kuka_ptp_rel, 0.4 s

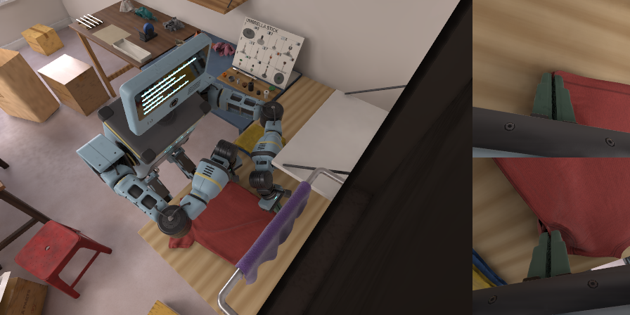R joints 116 5 -81 105 -92 97 -63, 377 62 874, -4 4 -100, -28 -96 -2, 2. L joints 117 21 -94 90 -123 78 -105, 634 80 819, 48 4 -88, 3 -100 -3, 2. Torso joints 331. Base. Camera 798 -365 1854, -38 44 -81, 79 62 -4

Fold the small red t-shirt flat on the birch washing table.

R: PTP_REL {A1 0.74, A2 1.81, A3 3.68, A4 3.03, A5 4.11, A6 0.74, A7 11.28}
R: GRIP(0.3)
L: PTP_REL {A1 0.93, A2 -1.80, A3 -0.49, A4 -0.76, A5 -0.29, A6 1.93, A7 0.25}
L: GRIP(0.8)
